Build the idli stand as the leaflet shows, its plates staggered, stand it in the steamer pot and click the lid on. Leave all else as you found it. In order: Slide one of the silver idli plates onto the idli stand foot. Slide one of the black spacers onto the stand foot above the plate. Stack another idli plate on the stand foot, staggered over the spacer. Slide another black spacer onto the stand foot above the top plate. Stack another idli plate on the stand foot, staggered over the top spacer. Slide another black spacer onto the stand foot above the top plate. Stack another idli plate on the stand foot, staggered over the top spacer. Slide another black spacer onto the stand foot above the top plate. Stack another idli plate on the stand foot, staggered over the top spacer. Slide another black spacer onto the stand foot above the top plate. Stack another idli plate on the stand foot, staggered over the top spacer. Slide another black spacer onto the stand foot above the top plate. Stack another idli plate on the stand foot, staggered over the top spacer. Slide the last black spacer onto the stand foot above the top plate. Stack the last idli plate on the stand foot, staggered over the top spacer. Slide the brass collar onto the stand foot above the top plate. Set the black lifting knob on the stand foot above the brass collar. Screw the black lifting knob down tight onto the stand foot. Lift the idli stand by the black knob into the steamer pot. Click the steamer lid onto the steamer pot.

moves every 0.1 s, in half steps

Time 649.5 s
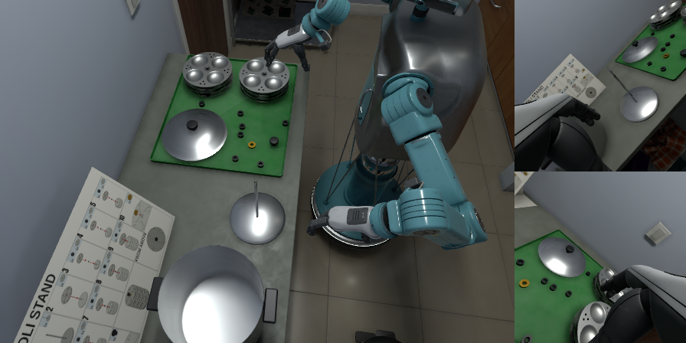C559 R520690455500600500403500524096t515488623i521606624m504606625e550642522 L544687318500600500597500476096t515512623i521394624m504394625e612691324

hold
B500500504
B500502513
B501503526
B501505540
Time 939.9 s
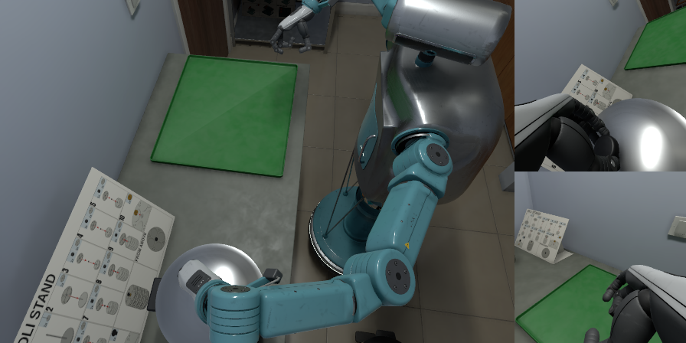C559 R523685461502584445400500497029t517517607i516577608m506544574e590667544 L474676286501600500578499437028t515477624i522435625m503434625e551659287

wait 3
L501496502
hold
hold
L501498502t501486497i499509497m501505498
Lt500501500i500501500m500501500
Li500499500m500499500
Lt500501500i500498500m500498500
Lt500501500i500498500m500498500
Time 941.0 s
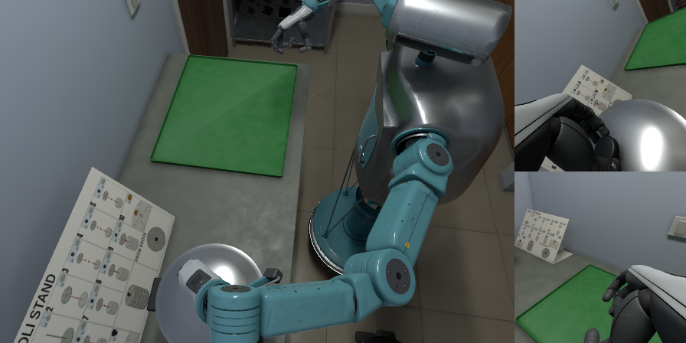C559 R523685461502584445400500497029t517517607i516577608m506544574e590667544 L474676287500600500578500437033t515480624i522433626m503432625e551659287

Lt500502500i500497500m500497500
L500502500t500507500i500490500m500491500
Lt500511500i499485500m500486500
Li499486500m500487500
Lt500505500
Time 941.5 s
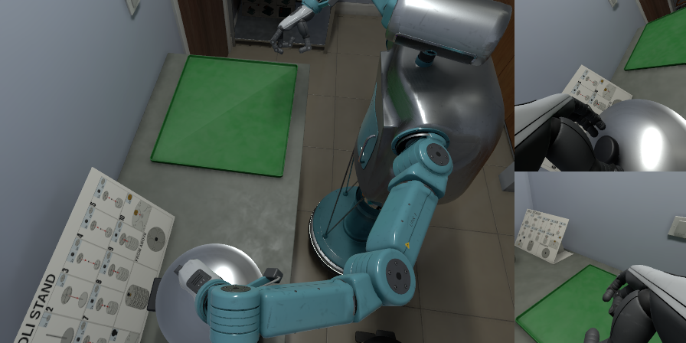C559 R523685461502584445400500497029t517517607i516577608m506544574e590667544 L474676287500600500578500437058t515490624i521417626m503417626e551659287

Lm501497500
hold
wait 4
L500484500
L500456500
L506434509e488462518
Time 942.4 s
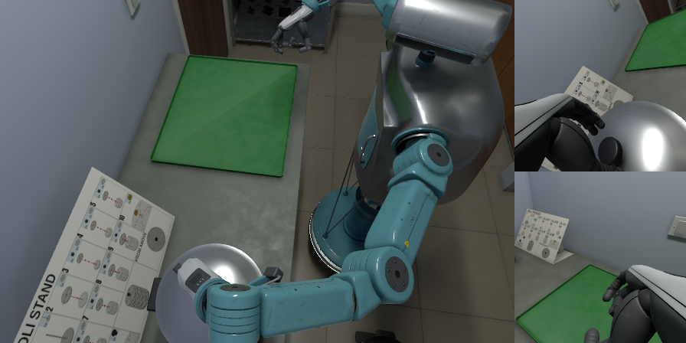C559 R523685461502584446400500497029t517517607i516577608m506544574e590667544 L474672286500600500578500437060t515491624i521415626m504416626e550657288

L517426521
L534424536
L549428552
L555438556
L548450550
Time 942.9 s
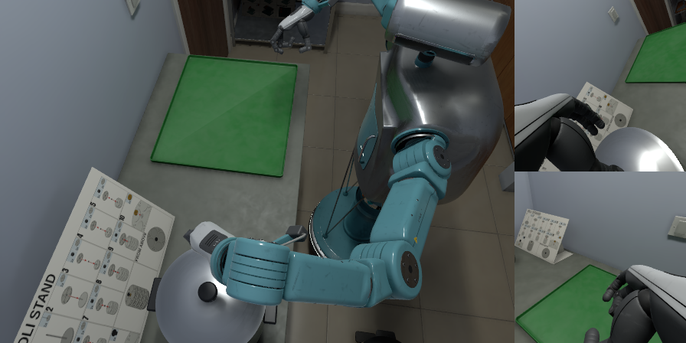C559 R523685461502584445400500497029t517517607i516577608m506544574e590667544 L484653297500600500578500437060t515491624i521415626m504416626e553651288

L531466535
L513486516
hold
hold
hold
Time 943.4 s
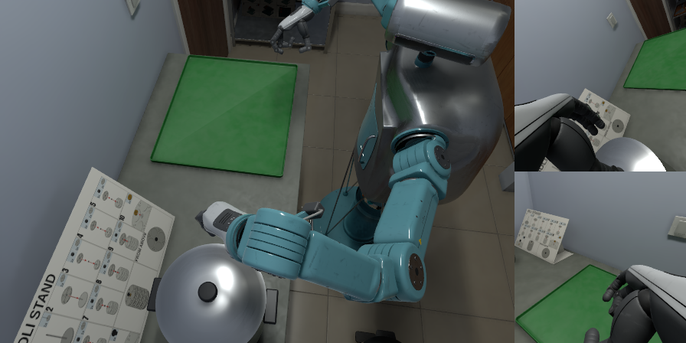C559 R523685461502584445400500497029t517517607i516577608m506544574e590667544 L488649301500600500578500437060t515491624i521415626m504416626e554650288

L500500500
hold
hold
hold
hold
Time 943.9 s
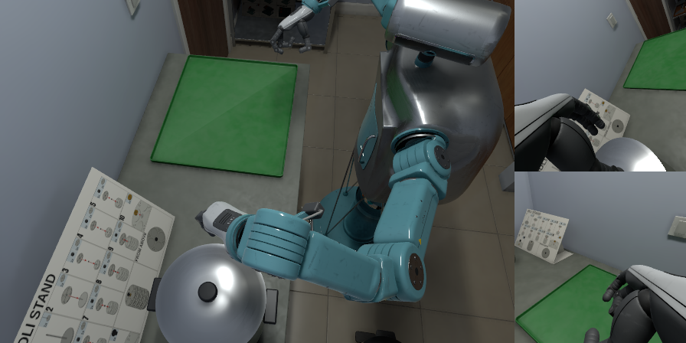C559 R523685461502584445400500497029t517517607i516577608m506544574e590667544 L488649301501600500578500437060t515491624i521415626m504416626e554650288

hold
hold
hold
hold
hold
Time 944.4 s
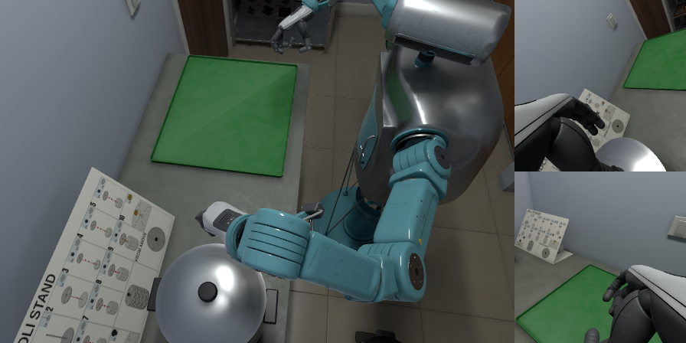C559 R523685461502584445400500497029t517517607i516577608m506544574e590667544 L488649301501600500578500437060t515491624i521415626m504416626e554650288

done
